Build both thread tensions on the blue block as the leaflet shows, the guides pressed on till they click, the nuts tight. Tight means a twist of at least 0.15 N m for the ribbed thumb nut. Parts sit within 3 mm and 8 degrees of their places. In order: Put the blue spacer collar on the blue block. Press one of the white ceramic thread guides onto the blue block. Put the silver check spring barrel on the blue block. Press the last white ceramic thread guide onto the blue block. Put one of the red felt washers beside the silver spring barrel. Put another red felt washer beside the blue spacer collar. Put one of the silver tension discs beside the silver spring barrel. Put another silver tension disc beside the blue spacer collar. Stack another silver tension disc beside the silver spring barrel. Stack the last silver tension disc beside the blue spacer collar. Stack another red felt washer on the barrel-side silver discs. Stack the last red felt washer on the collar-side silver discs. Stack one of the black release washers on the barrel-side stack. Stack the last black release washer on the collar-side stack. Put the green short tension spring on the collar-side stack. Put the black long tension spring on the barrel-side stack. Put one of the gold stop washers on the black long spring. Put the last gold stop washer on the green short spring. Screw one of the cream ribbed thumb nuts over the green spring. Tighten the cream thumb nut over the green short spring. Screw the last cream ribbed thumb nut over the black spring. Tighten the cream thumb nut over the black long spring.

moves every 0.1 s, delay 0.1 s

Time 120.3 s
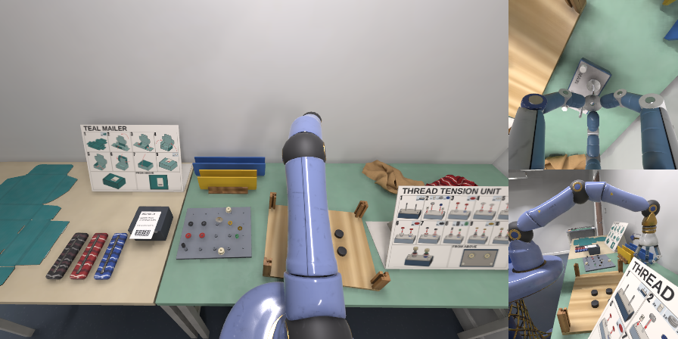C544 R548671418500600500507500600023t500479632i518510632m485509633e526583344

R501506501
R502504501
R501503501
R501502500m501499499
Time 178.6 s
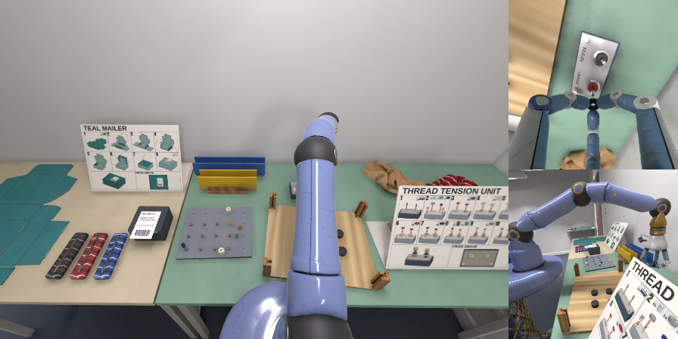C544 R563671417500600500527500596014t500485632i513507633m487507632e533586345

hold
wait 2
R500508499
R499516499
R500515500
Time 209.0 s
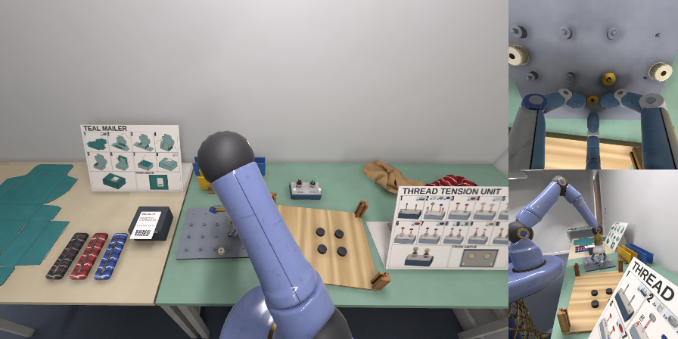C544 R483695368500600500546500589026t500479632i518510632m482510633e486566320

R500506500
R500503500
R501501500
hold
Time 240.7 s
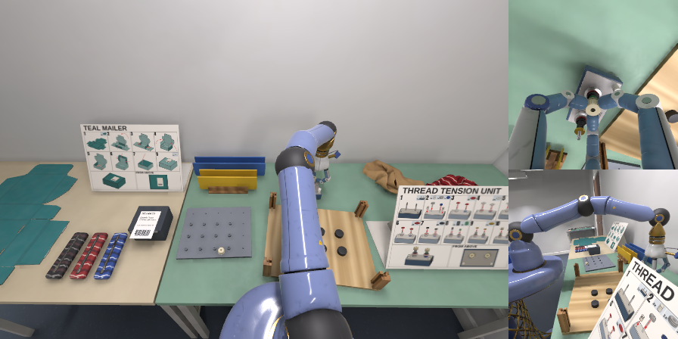C544 R563680417500600500485500401018t500482631i515508632m485508632e523597349

Rt500501499i498499499m502499499
R501499500500500500500t500499500i501500500m499500500
Ri501501500m499500500
R501500500t500498500i501501500m499501500
Rt500497500i502501500m498501500
hold
Rm498501499
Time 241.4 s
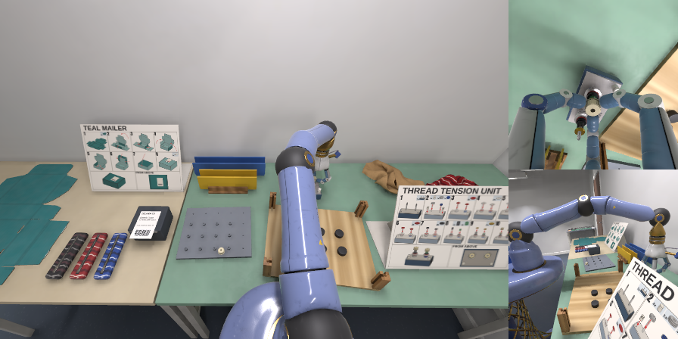C544 R563680417500600500485500401025t500479632i517509632m482510633e523597349

hold
Ri501501500
R500500500500496500500m499501500
R500500500500478500500i501501500m500501501e499500500
R500499500500458501500t500500501
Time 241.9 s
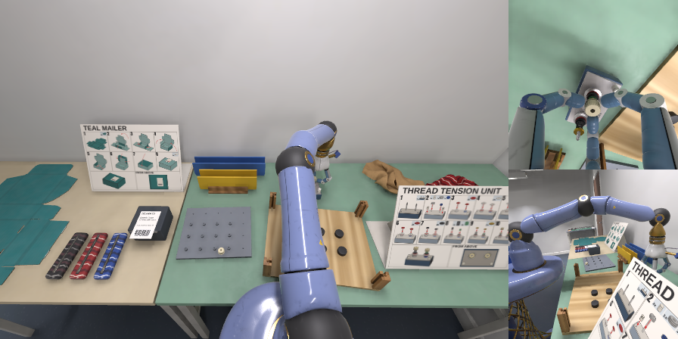C544 R563680417500600500487500401028t500478632i518510632m481510632e523597349

R500500500499448501500i501501500
R500500500500446501500
R499500500500446500500
R500499499500446500500
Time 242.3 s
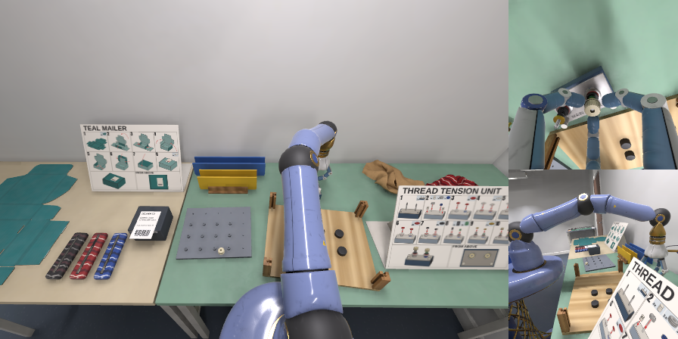C544 R563680417500600500560500420029t500478633i519511632m481511633e525596349

R500499500500446501500t500499500
R500500500499446501500
R500500500499446501500
R500500500500446501500e505497499
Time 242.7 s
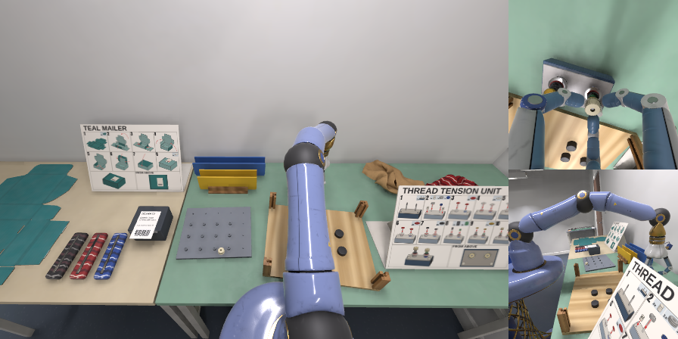C544 R563680417500600500599500486029t500477633i520511632m481511633e528593348

R501499500500446501500
R500500500500446500500
R500500500499446500500
R500499500499446501500
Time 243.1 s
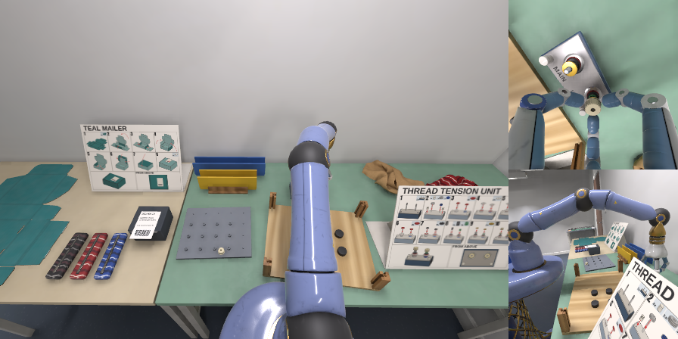C544 R563680417500600500580500560029t500477633i520511632m481511633e531592347

R500499500499446501500
R500500500500446501500
R500500500500446501500
R500500500500446501500
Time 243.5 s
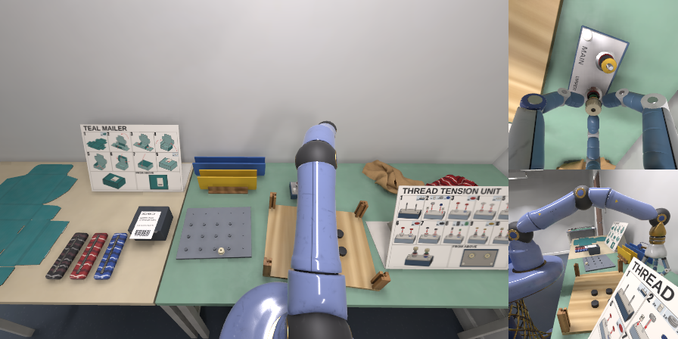C544 R563680417500600500514500599029t500477633i520511632m481511633e535590346

R500499500499446501500
R500499500499446500500
R500500500500446500500
R500500500500446501500
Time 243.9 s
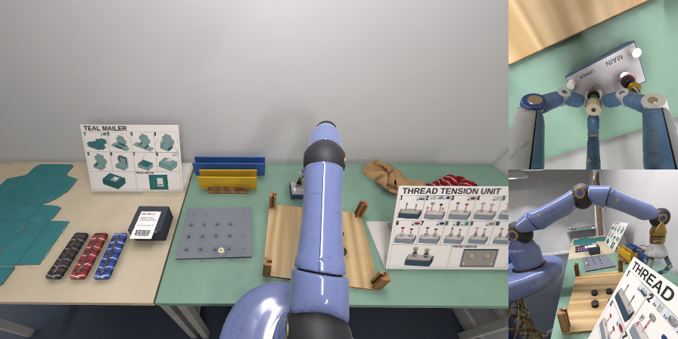C544 R563680417500600500440501580029t500477633i520511632m481511633e539589345

R500500500500446501500
R500500500499446501500e506501499
R500500500499446501500
R499500500500446501500
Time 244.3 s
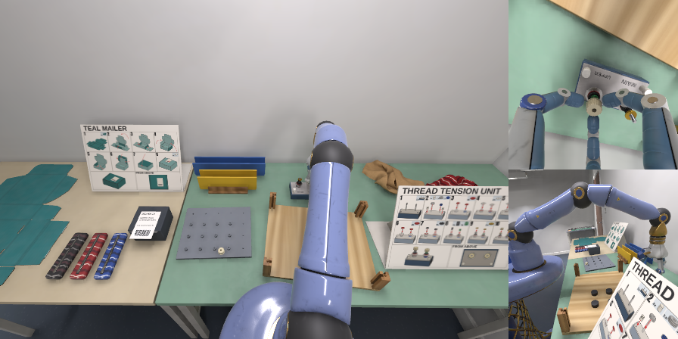C544 R563680417500600499401500513029t500477633i520511632m481511633e542589344

R500500499500446501500
R500499499500446500500
R500500500500446500500
R500500501500450501500
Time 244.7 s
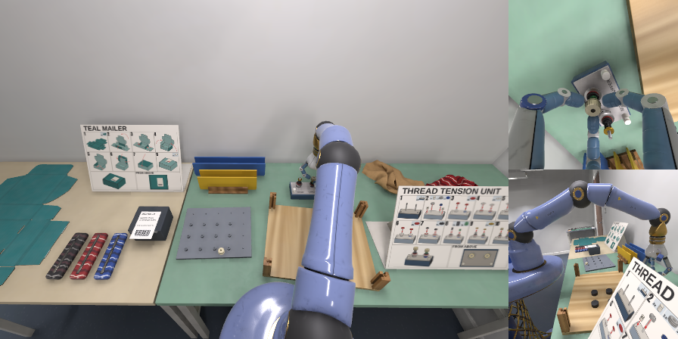C544 R563680417500600500420500439029t500477633i520511632m481511633e546589343

R500500500500468501500
hold
hold
hold
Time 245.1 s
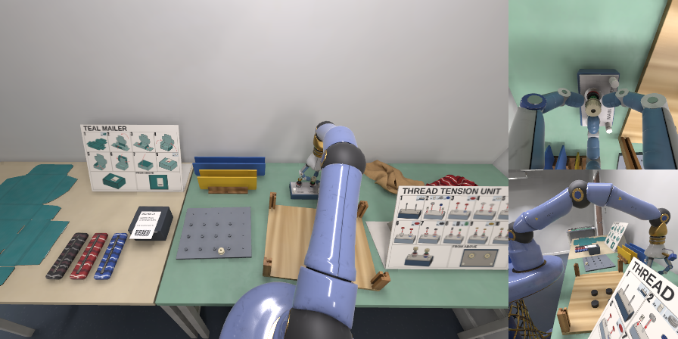C544 R563680417500600500449500414029t500477633i520511632m481511633e548589343

R500499500500500500500t500503500i498499500m503498500
Rt500505500i496498500m504497500
Rt500505500i496498500m505497500
Rt500504500i496498500m505497500
Rt500499500i496497500m501500500
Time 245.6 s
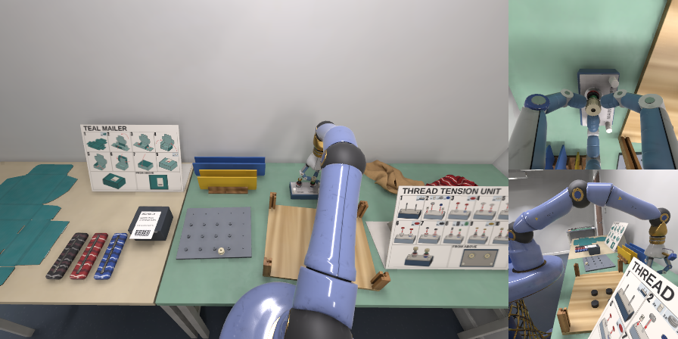C544 R563680417500600500449500414022t500481633i517510632m484509633e548589343

Rt500500499i498499499m503499498
Rt500503497i495497496m506497495
Rt500505497i495497496m507496495
R500500500500504500500t500504498i496498497m506496496
R500500500500522500500i495497497m506496496
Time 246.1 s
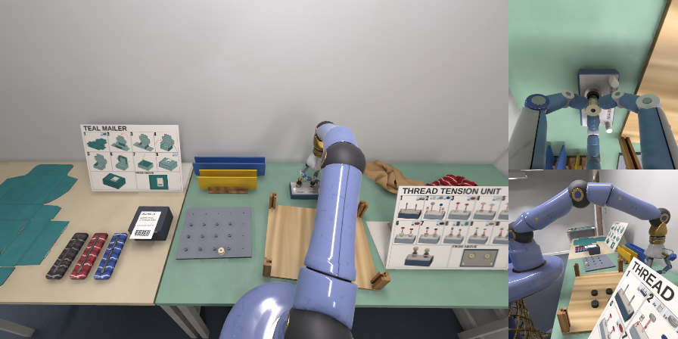C544 R563680417500600500448500414019t500482632i515508632m485508632e548589343

R499500500500541499500
R499500500500551499500m507496496
R500500500500553499500t500504498i493498496m507495496
R500500500500554500500t500505497i492497495m508495495
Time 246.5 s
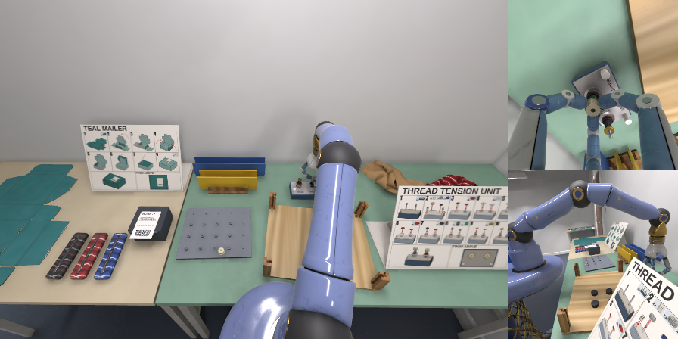C544 R563680417500600500410500457019t500482632i516508632m486508632e546589343

R500500500501554499500i491497495m508494495
R500500500500554499500
R500500500500554499500
R500500501500553499500
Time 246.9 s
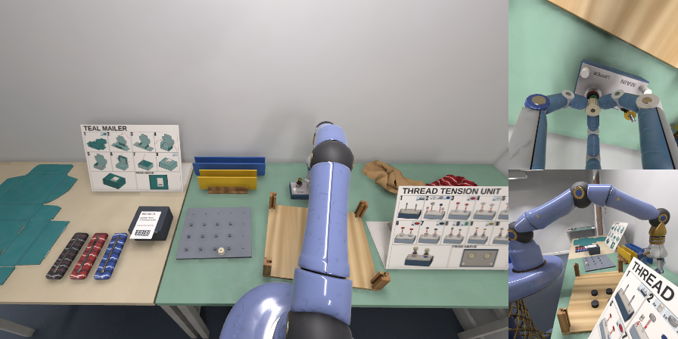C544 R563680417500600500406500533018t500482632i515508632m486508632e542589344

R500500501501553499500
R500500501501554500500e488503504
R500500500500554500500
R500500501500553499500
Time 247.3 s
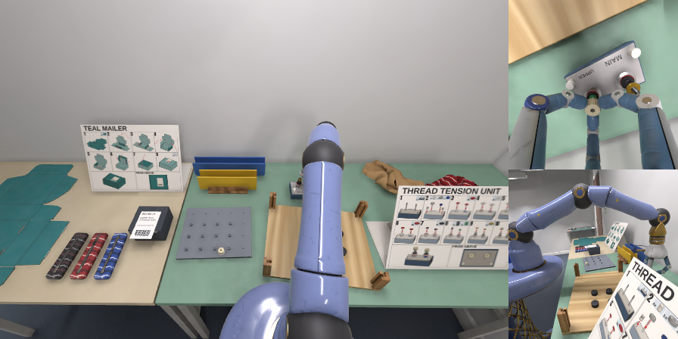C544 R563680418500600500456500590018t500482632i515508632m486508632e538589345

R500500501500553499500
R500499500500554499500
R501500500500554499500
R501500500501554499500
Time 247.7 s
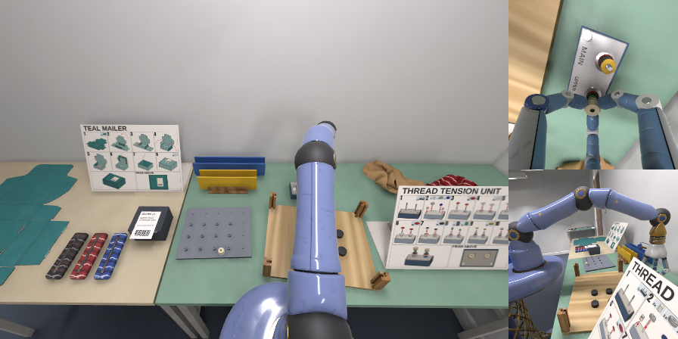C544 R563680418500600499532501595018t500482632i515507632m485508632e534591346

R501499500501553499500
R501499500500553499500
R501500500500554499500
R501500500501554499500
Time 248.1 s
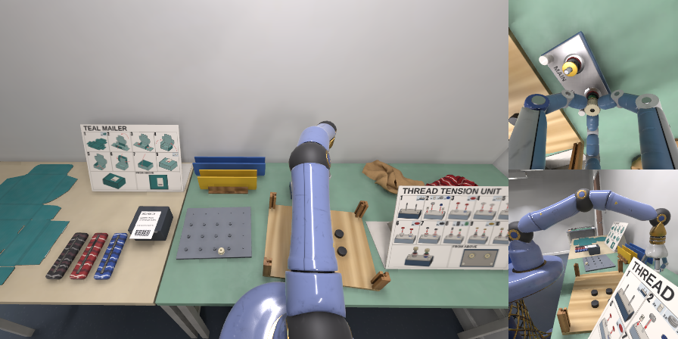C544 R563680418500600499589500545018t500482632i515507632m485508632e531592347

R501499500501554499500
R501499500500553499500
R501499500500553499500
R500499500501554499500
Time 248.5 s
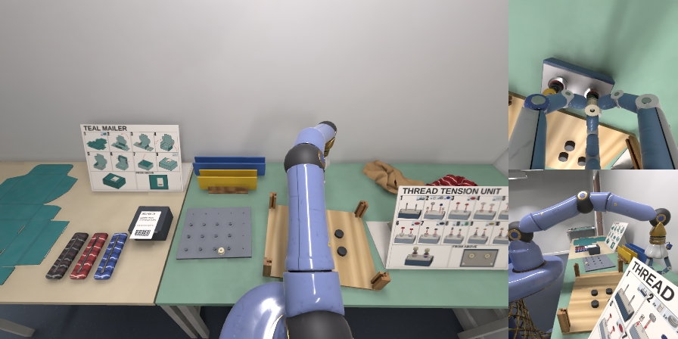C544 R563680417500600499595500470018t500482632i514507631m485507633e528594348

R500500500501554499500
R501500500501553499500
R501499500500553500500e492508502
R500499500500554500500
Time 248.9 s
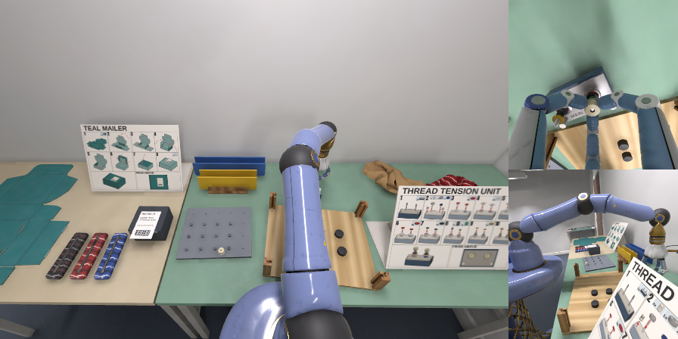C544 R563680417500600500546500411018t500482632i514508632m485508633e526595349

R500499500500550499500
R500499500500532499500
Ri492497495m509493493
R501499500500502500500
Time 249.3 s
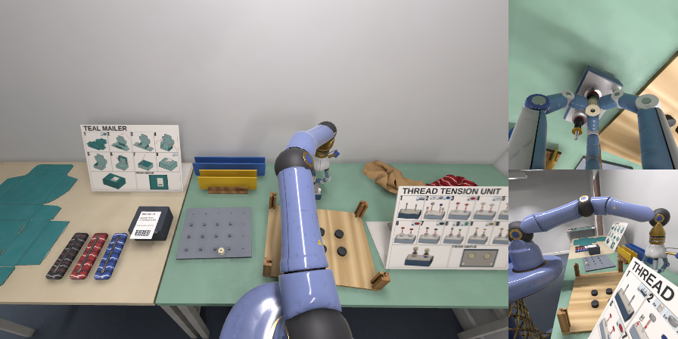C544 R563680417500600500490500400018t500482632i514508632m485508633e523598349

hold
Rt500504498i494498496m507495495
Rt500501500i498499499m503498499
Rt500499500i501500500m500501500
Rt500499500i501500500m499500500
Rt500498499i502501499m499500499
Rt500497499m498501499
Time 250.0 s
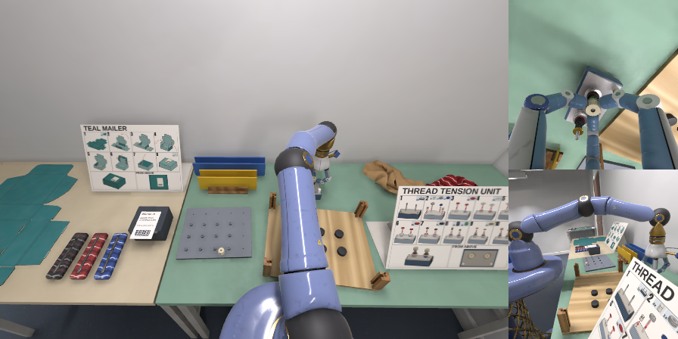C544 R563680417500600500490500400022t500481632i516509632m483509634e523598349

Rt500496500i503502500m497501499
Rt500498500m498501499
Rm498501500
Ri501501500m499501500
R500500500500497500500t500500501
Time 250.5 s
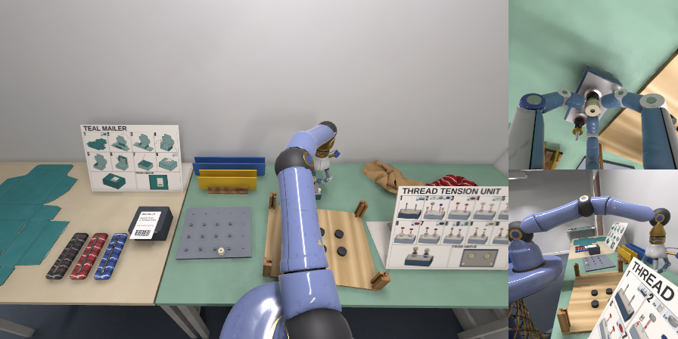C544 R563680417500600500490500400028t500478632i518511632m480510632e523598349

R500500500500479500500i501501500m500501500
R500500500500459501500i501500501
R500500500500448501500
R500499500500446500500
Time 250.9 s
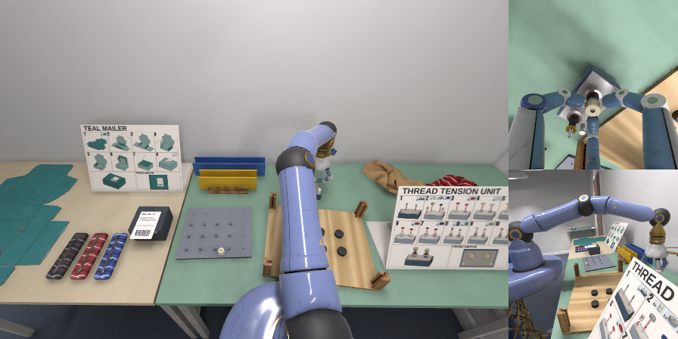C544 R563680417500600500520500402029t500478633i519511632m480511633e524597349

R500499500499446500500
R500499500499447501500t500499500
R500500500500447501500
R500500500500446501500
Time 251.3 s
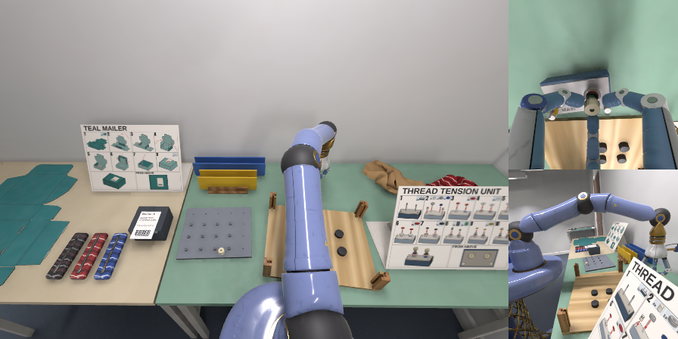C544 R563680417500600499583500444030t500478633i520511633m480511633e527595348

R500499499499446501500e506498499
R500499500500446501500
R500499500500447501500
R500500500500447500500
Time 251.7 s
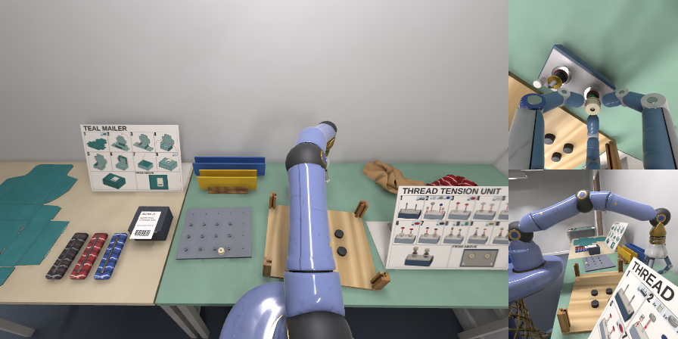C544 R563680417500600500598500519030t500477633i520511633m480511633e529593347

R500500500499446500500
R500500500499446501500
R500499500500447501500
R500499500500447501500
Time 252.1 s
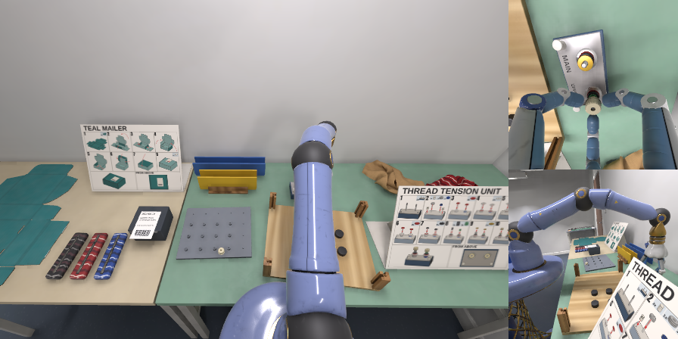C544 R563680417500600499556500583030t500477633i520511633m480511633e533591347

R499500500499446501500
R500500500499446501500
R500500500500447501500
R500499499500447501500e505497498
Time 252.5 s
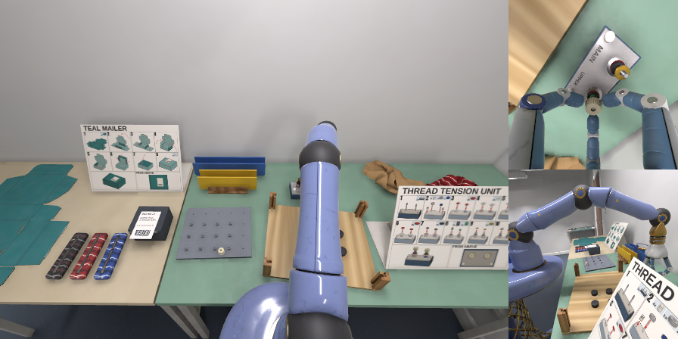C544 R563680417500600500482500598030t500477633i520511633m480511633e537590346

R500499500500446500500
R500500500500446500500
R500500500500447501500
R499499499499447501500
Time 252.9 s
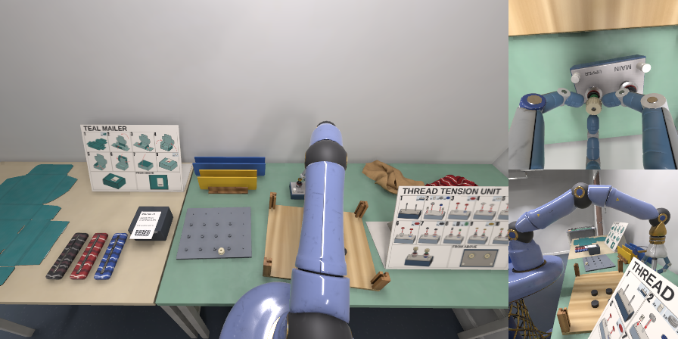C544 R563680417500600500418500557030t500477633i520511633m480511633e540589345

R499499500499446500500
R500500500500446500500
R500500500500447501500
R500500500500447501500
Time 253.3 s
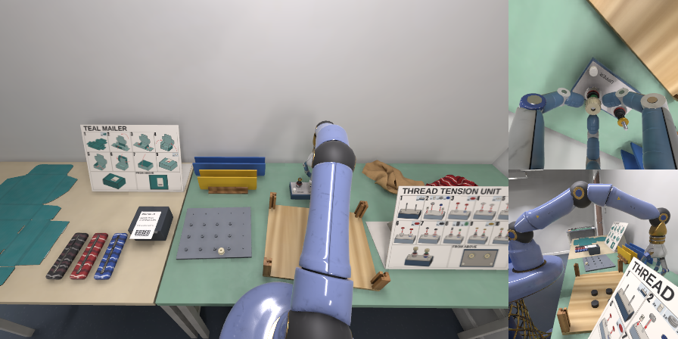C544 R563680417500600500400500493030t500477633i520511633m480511633e544589344

R500500500500447501500
R500500500500450501500
R500499500500468500500
R500499500500488500500
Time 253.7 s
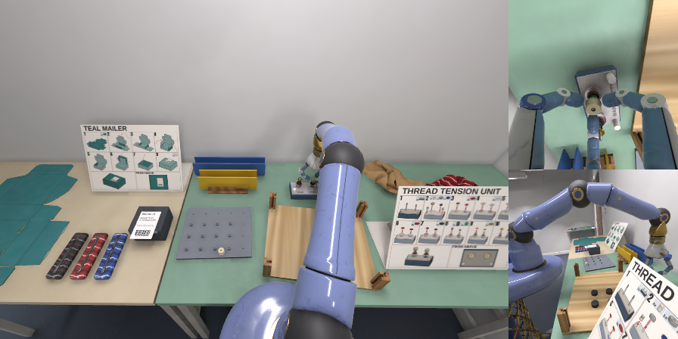C544 R563680417500600500440500420030t500477633i520511633m480511633e548589343

R500500500500498500500
hold
R500500500t500503500i497499500m502499500
Rt500505500i495498500m504498500
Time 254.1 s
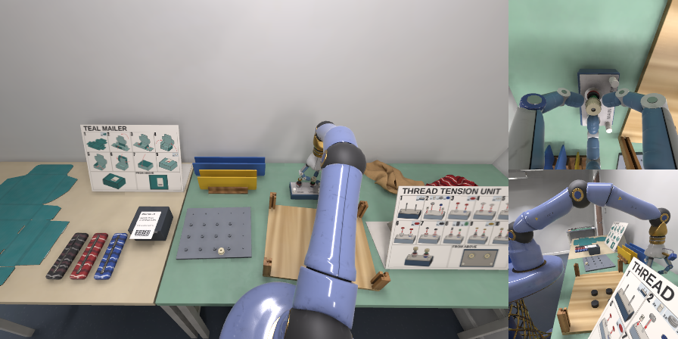C544 R563680417500600500449500414030t500477633i520511633m480511633e549589343

Rt500505500i495497500m504498500
Rt500504500i495497500m504498500
Rt500503500i498498500m504498500
Rt500500499i498498498m502499499
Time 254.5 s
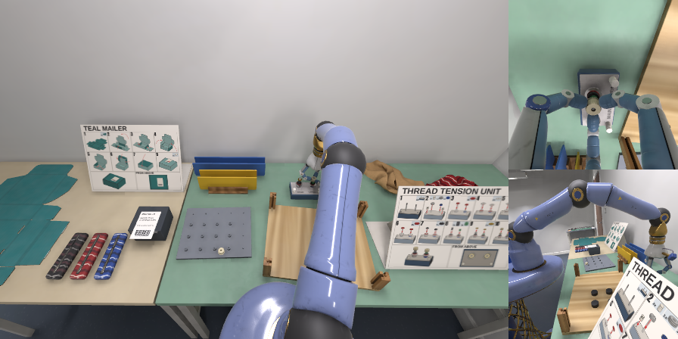C544 R563680417500600500449500414020t500482633i515509634m484509633e549589343

Rt500502497i494496495m505497496
Rt500503497i493496495m506497495
R500499500500504500500
R500500500500522500500
R500500500500541499500m505497497
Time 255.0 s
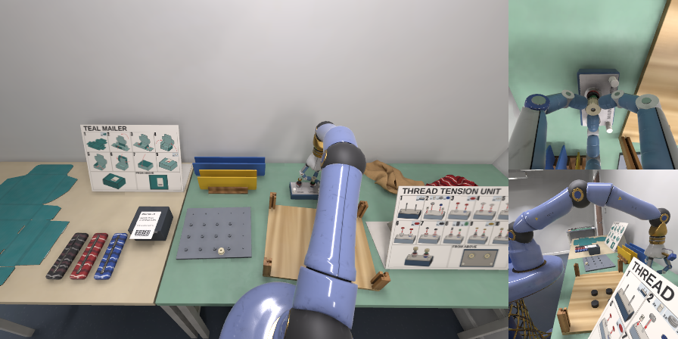C544 R563680417500600500447500415019t500482632i515508632m485509632e548589343

R499500500500551499500i493497496
R499500500500553499500t500504498i492496495m506496496
R499500500500554500500i491496495m507496496
R500500500500554500500t500505497i491496494
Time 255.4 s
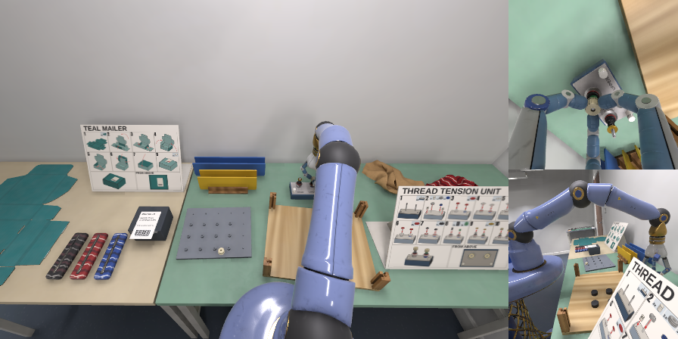C544 R563680417500600500406500466019t500482632i515508632m485508632e545589344

R500500500500554499500
R499500500500553499500e486501503
R499500501501553499500i491496495
R499499501500554499500
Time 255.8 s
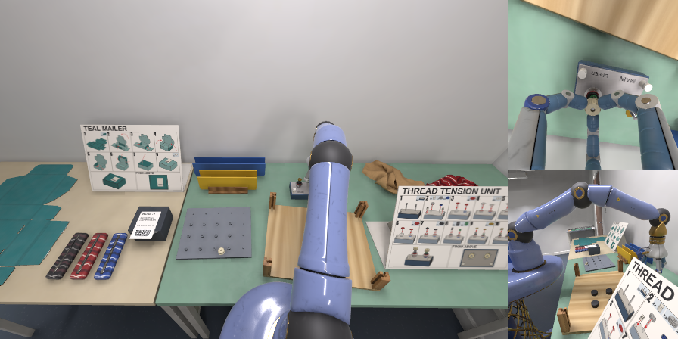C544 R563680417500600500409500542018t500482632i514508632m485508632e541589345

R500499501500554499500
R500500501500553499500
R500500501501553499500
R500500501501554499500
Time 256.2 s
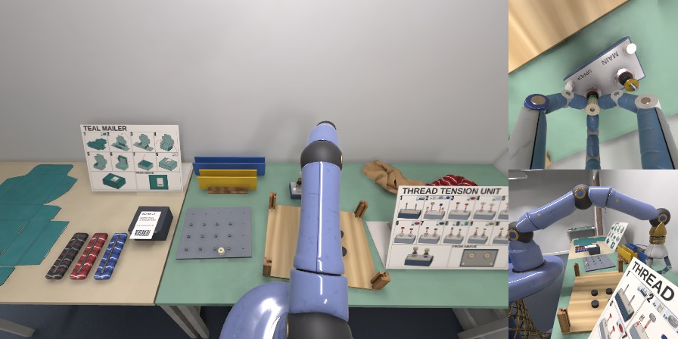C544 R563680418500600499465501594018t500482632i514507632m485508632e537590346

R500499501500554499500
R500499501500553500500
R500500501501553499500
R500500501501554499500
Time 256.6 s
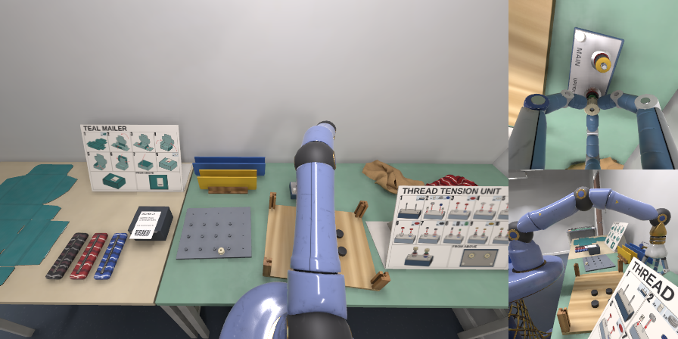C544 R563680418500600499541501591018t500482632i514507632m484508632e534592347

R501499501500554499500
R501499501500554499500
R501499501500553499500
R501499500501553499500i493496496m508496495
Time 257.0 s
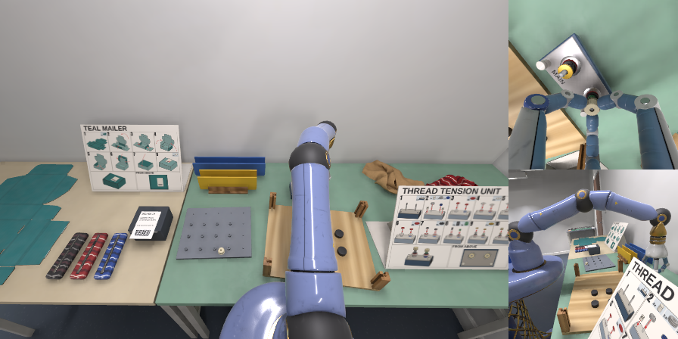C544 R563680418500600499593500536018t500482632i513508632m484508632e531593348

R501499500501554499500
R500499500501554499500e491505503
R501500501500554499500
R501499501500553499500
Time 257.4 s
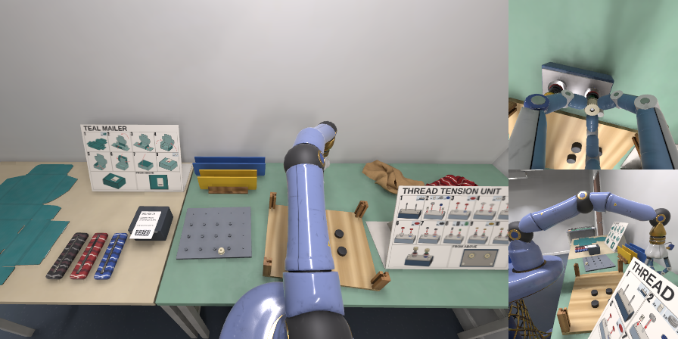C544 R563680418500600500592500460018t500482632i513508632m484508632e527594348

R501499500500553499500
R501499500501554499500
R501499500501554499500
R501499500500550500500
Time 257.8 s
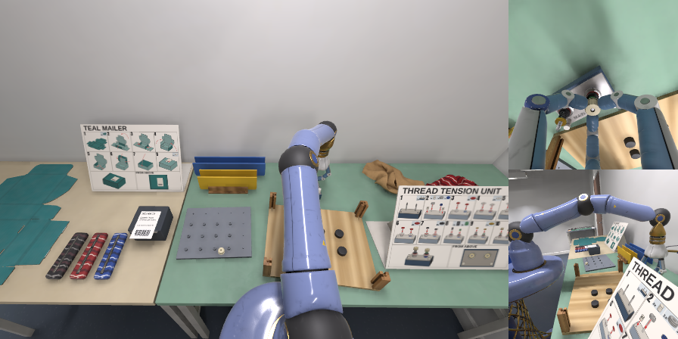C544 R563680417500600500537500407018t500483631i513508633m484508632e525596349

R501500500500532500500i493495494m509495494
hold
R501499500500502500500
hold
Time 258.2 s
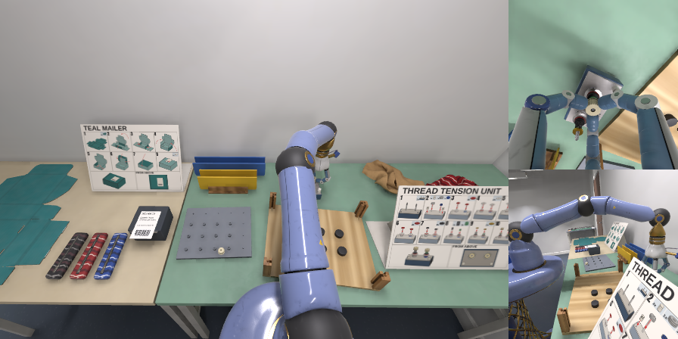C544 R563680417500600500490500400018t500483631i514508632m484508632e523597349

hold
Rt500503498i494496496m506496496
Rt500501500i498499499m502499499
Rt500499500i501500500m499500500
Rt500499500i501501500m499501500
Rt500498500i501501500m499501500
Rt500497500i502501500m499501500
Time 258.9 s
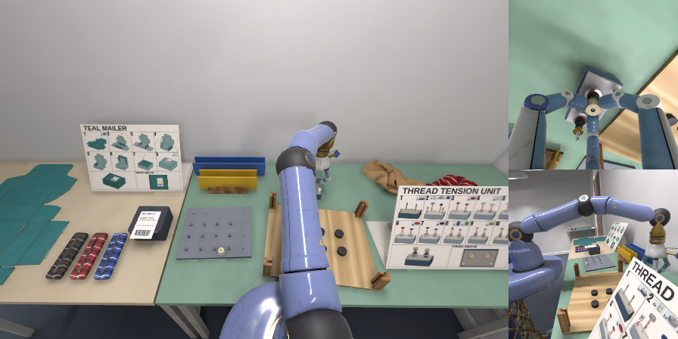C544 R563680417500600500490500401022t500481632i515509633m482510633e524597349

R500500500t500497499i503501499m498501499
Ri502501500m498501499
Rt500499500
Ri502501500
R500500500500496500500t500499501
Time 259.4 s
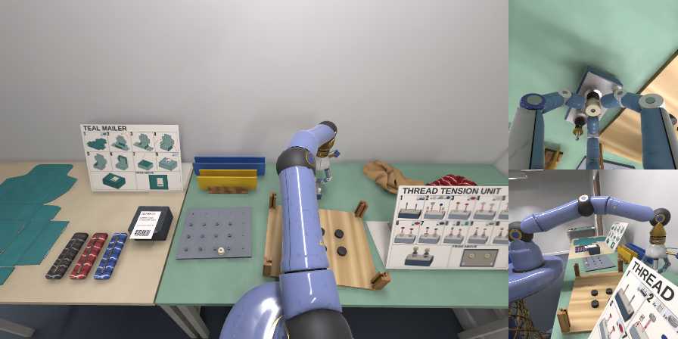C544 R563680417500600500490500400028t500478631i518510632m480511632e524597349

R500500500500478500500m500500501
R500499500500459500500e501498500
R500499500500449500500
R500500500499447501500
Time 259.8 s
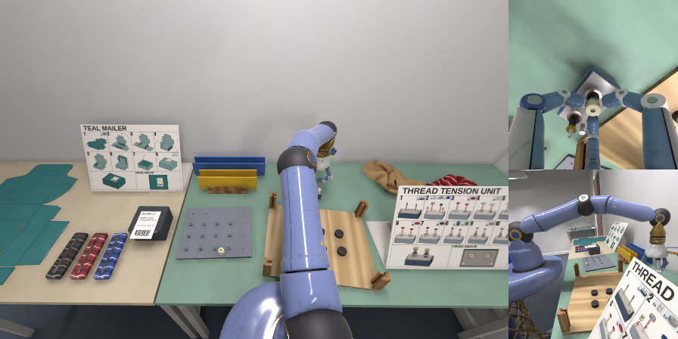C544 R563680417500600500520500402030t500477632i519511632m480511633e524597349

R500500500499446501500
R501500499500446501500
R499500499500446501500
R500499500500447501500
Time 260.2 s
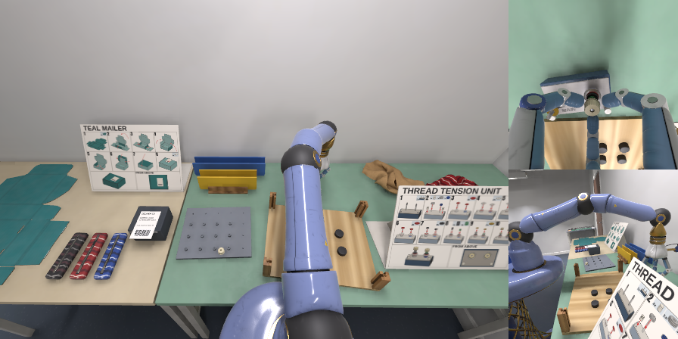C544 R563680417500600499577500437030t500477632i519511632m480511633e527595348

R500500500500447501500
R500499500500447500500
R500499500500446500500
R500500500499446501500e506499499
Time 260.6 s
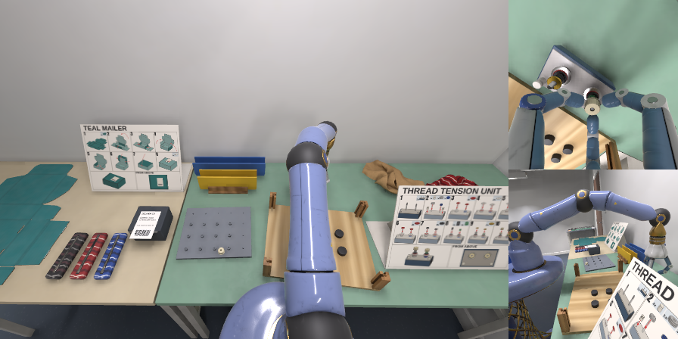C544 R563680417500600500598500519030t500477632i520511632m480511633e530592347

R500500500499447501500
R500500500499447501500
R500499500500446501500
R500499500500446501500
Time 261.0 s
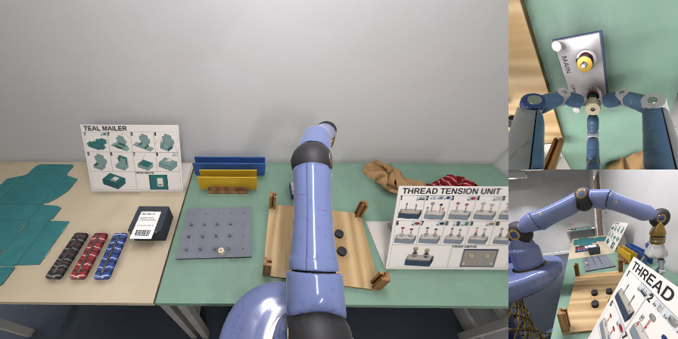C544 R563680417500600500557500582030t500477632i520511632m480511633e533591347

R500500500500447500500
R500500499499447500500
R500500499499446501500
R500500500500446501500
